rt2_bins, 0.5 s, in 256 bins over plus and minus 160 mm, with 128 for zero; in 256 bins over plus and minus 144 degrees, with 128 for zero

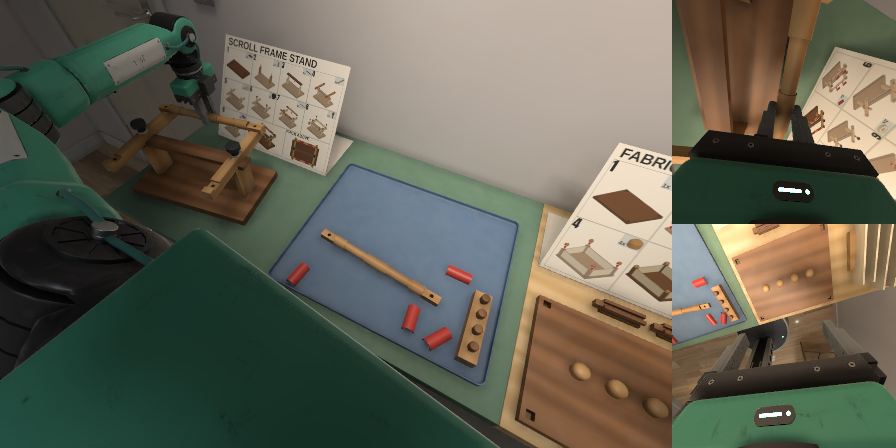R 462 -319 388, 0 0 -100, 0 -100 0, 110. L 495 760 166, 5 2 -100, 95 30 6, 23. Base. Head 37 53. Camera 114 46 649, 48 36 -80, 60 -80 0

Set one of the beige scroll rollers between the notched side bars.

0 128 128 128 128 128 128 0 129 128 126 127 130 128 255 128 128 128 128 128
